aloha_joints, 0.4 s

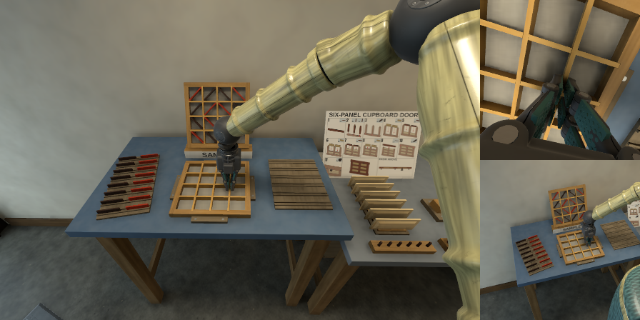R joints 126 1 44 100 129 47 61, 708 126 31, 0 1 -100, 12 -99 -1, 6. Torso joints 593. Base. Camera 172 12 604, 76 11 -64, 14 -99 0
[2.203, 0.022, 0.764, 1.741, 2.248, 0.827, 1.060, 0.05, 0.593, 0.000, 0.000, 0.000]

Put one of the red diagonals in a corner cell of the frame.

[2.202, 0.023, 0.765, 1.739, 2.250, 0.830, 1.058, 0.18, 0.593, 0.000, 0.000, 0.000]
